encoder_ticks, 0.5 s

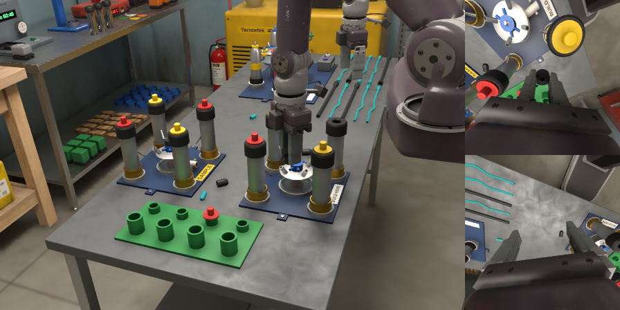R joints 39 9 39 112 0 19 -69, 287 -375 231, 0 0 -100, -49 87 0, 92. L joints -22 42 6 128 1 5 67, 344 75 175, 0 0 -100, -73 69 0, 27. Torso joints 861. Base. Camera 99 947 681, 36 -80 -48, -92 -38 -6
2496,2156,2494,3321,2044,2267,1268,92,1801,2521,2111,3503,2063,2102,2809,27,861,0,0,2048

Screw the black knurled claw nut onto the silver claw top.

2496,2157,2494,3320,2045,2267,1268,92,1691,2526,2073,3435,2042,2203,3181,21,861,0,0,2048
